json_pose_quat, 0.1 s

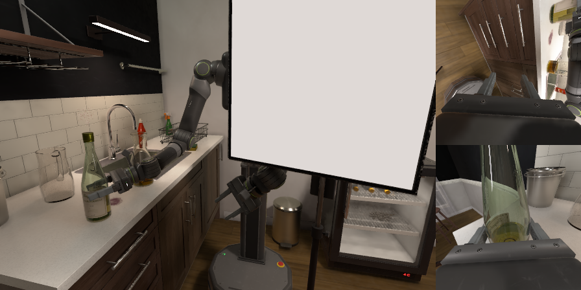R 648 -466 1027, 74 -65 -20, -66 -75 1, 79. L 545 -34 970, -13 -72 -68, -32 -62 72, 55. Camera 1213 132 1359, -94 -26 -24, -26 96 -1
{"right": {"position": [0.648, -0.466, 1.027], "rotation": [0.225, 0.728, -0.270, 0.589], "gripper": 0.079}, "left": {"position": [0.545, -0.034, 0.970], "rotation": [0.399, 0.900, -0.175, 0.007], "gripper": 0.055}}

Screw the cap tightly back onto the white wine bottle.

{"right": {"position": [0.646, -0.472, 1.014], "rotation": [0.227, 0.728, -0.274, 0.586], "gripper": 0.069}, "left": {"position": [0.544, -0.033, 0.971]}}
